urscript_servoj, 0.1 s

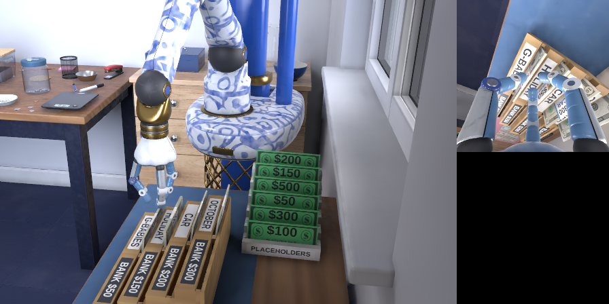R joints -2 37 -6 103 7 38 -107, 540 -22 108, 5 1 -100, -15 99 0, 25, tips 0 -20 146, 18 10 147, -18 10 147. Torso joints 528. Base. Camera 1454 405 650, -88 -25 -39, -28 96 1
servoj([-0.0342, 0.6538, -0.1100, 1.7918, 0.1222, 0.6561, -1.8676])
rq_move(211)
set_thumb([0.000, -0.020, 0.146])
set_index([0.018, 0.010, 0.147])
set_middle([-0.018, 0.010, 0.147])
set_torso([0.528])
set_base([0.000, 0.000, 0.0000])

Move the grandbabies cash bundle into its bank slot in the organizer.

servoj([-0.0342, 0.6665, -0.1073, 1.7930, 0.1233, 0.6423, -1.8664])
rq_move(210)
